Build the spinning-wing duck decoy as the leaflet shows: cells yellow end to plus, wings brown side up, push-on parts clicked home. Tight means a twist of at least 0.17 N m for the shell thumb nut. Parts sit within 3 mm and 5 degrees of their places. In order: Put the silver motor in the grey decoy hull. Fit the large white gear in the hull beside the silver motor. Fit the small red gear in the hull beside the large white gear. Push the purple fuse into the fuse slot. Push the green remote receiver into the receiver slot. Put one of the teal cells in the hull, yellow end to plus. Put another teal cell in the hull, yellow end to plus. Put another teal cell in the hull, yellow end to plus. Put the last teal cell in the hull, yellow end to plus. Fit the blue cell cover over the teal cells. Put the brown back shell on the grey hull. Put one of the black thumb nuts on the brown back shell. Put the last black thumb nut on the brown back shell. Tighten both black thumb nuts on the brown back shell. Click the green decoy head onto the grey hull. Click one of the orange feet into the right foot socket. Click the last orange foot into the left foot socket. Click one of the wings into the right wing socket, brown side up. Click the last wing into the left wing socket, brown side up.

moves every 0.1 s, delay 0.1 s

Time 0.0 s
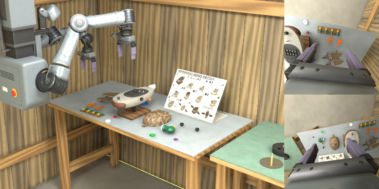C520 R479666867500600500426500567094e417608824 L409713960500600500426500567094e365638900

hold
R500498500 L500498500
R500493500e500493500 L500492500e500493500
R500485500e499484501 L500485500e500485500
R501479500e500479500 L500479501e500479500
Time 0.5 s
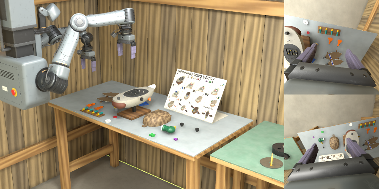C520 R479663867500600500426500567094e417607823 L409710960500600500426500567094e365637900

R500475500e504478496 L500476500e499478501
R500475500e504479496 L500476500e498478501
R500477500e503479497 L500477500e499478501
R500480500e501480500 L500479500e500480500
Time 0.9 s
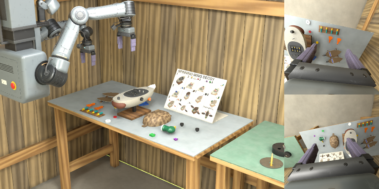C520 R479652867500600500426500567094e418597822 L409699960500600500426500567094e364627901

R500481500e499480501 L500480500e500480500
R500481500e499480501 L500481500e500480500
R500481500e499480501 L500481500e500481500
R500480500e500480500 L500481500e500481500
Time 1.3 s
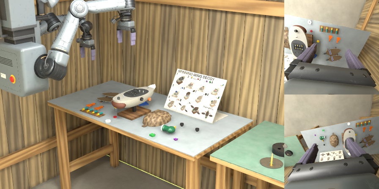C520 R479642867500600500426500567094e418586822 L409689960500600500426500567094e364616901

R500480500e500480500 L500480500e500480500
R500482500e498480503 L500482500e501481499
R500488500e495483507 L500488500e502483498
R500495500e496491505 L500495499e502491499
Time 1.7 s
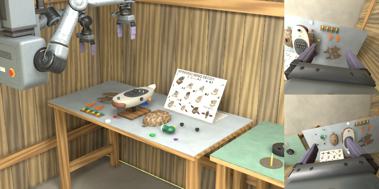C520 R479635867500600500426500567094e417577824 L409682960500600500426500567094e365607900

hold
L500500500
hold
hold
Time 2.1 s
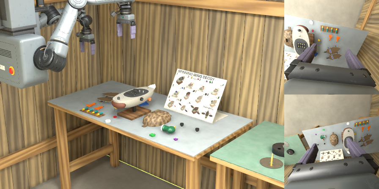C520 R479635867500600500426500567094e417577824 L409682960500600500426500567094e365607900

hold
B504500500
B512501500
B522501500
B531502500
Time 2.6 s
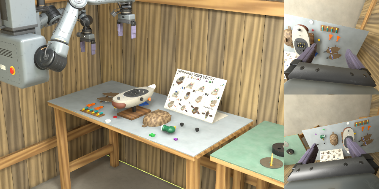C520 R480635869500600500426500567094e418577826 L411682962500600500426500567094e366607902

B539502500
B547503500
B554503500
B558504500
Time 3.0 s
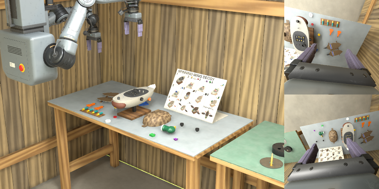C520 R491635882500600500426500567094e428577839 L421682975500600500426500567094e377607915

B562504500
B565504500
B567504500
B567504500
